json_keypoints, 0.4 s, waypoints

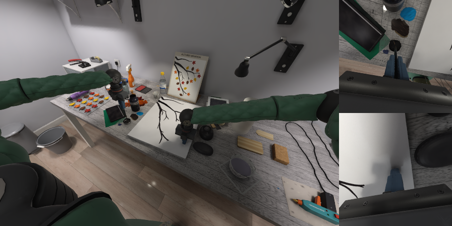R 576 103 789, 0 0 -100, -6 -100 0, 0. L 615 552 912, 0 0 -100, -10 -99 0, 7. Base. Head 21 41. Camera 139 36 1404, 70 27 -66, 35 -93 0
{"right": {"points": [575.7, 102.7, 909.4, 576.5, 113.0, 789.4, 575.3, 93.0, 789.4]}, "left": {"points": [615.0, 551.4, 1031.8, 613.8, 538.2, 911.8, 616.6, 565.0, 911.9]}, "base": [0.0, 0.0, 0.000], "head": [0.363, 0.710]}

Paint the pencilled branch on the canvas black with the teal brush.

{"right": {"points": [575.3, 102.5, 906.2, 576.0, 113.0, 786.3, 574.8, 92.5, 786.2]}, "left": {"points": [613.6, 553.8, 1031.0, 612.2, 544.7, 910.9, 614.3, 564.6, 911.0]}, "base": [0.0, 0.1, 0.000], "head": [0.351, 0.705]}
